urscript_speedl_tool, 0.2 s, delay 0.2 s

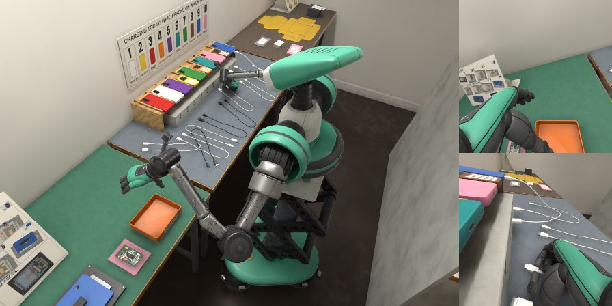R 51 1019 1556, -26 90 35, 81 0 59, 2, tips 18 34 106, 18 58 107, 7 44 72, -10 40 63, -21 39 57. L -242 811 621, 1 98 18, 100 0 -2, 96, tips 15 12 123, 21 -106 124, 4 -106 125, -13 -107 122, -28 -104 102. Base. Camera 1014, 5 72 70, 100 -6 0

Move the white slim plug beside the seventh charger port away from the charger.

speedl(in_tool([-0.032, 0.008, -0.078, 0.07, -0.01, -0.16]), a=5) # right
rq_move(254) # right
set_thumb([-0.004, -0.018, 0.016]) # right
set_index([-0.002, 0.015, 0.013]) # right
set_middle([0.000, 0.000, -0.009]) # right
set_ring([0.000, 0.000, -0.008]) # right
set_little([0.000, 0.000, 0.000]) # right
speedl(in_tool([0.000, 0.000, 0.000, 0.00, 0.00, 0.00]), a=5) # left
rq_move(0) # left
set_thumb([0.000, 0.000, 0.000]) # left
set_index([0.000, 0.000, 0.000]) # left
set_middle([0.000, 0.000, 0.000]) # left
set_ring([0.000, 0.000, 0.000]) # left
set_little([0.000, 0.000, 0.000]) # left
set_base([0.000, 0.000, 0.00])
